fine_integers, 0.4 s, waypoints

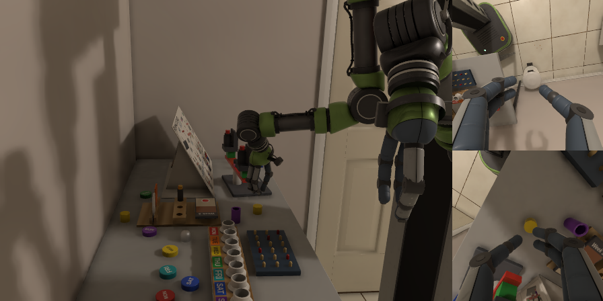R 233 -401 87, 0 -1 -100, 92 39 -1, 16, tips 0 -17 145, 12 16 146, -12 16 146. L 439 318 366, 0 0 -100, 57 82 0, 36, tips 0 27 146, 12 -26 147, -12 -26 147. Base. Camera 862 673 578, -41 -87 -28, -91 42 2
23309,-40096,8658,-17388,-26160,129,1619,0,-1707,14525,1152,1638,14627,-1151,1607,14626,43852,31765,36576,-9357,-29976,59,3621,0,2721,14552,1152,-2597,14677,-1151,-2623,14681,0,0,0

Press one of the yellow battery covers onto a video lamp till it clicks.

23370,-39904,7043,-17468,-26113,31,1612,0,-1677,14522,1151,1648,14623,-1151,1580,14621,43854,31769,36563,-9358,-29977,68,3595,0,2664,14546,1152,-2584,14668,-1151,-2622,14675,2,8,2
